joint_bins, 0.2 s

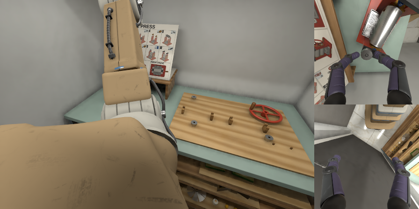R joints 161 17 -127 96 -77 61 64, 347 -215 298, 0 0 -100, 0 100 0, 126, tips 0 -74 146, 0 74 147. L joints 7 129 -78 49 -56 74 103, 8 772 208, 0 0 -100, -50 -87 0, 36, tips 0 27 146, 0 -26 146. Torso joints 395. Base. Head 80 36. Camera 45 89 479, 14 79 -59, 99 -17 0

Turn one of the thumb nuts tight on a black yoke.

128 128 128 128 128 128 128 255 128 128 128 128 128 128 122 120 133 111 103 133 189 66 128 126 128 128 130 128 128 128 128 128 128 128
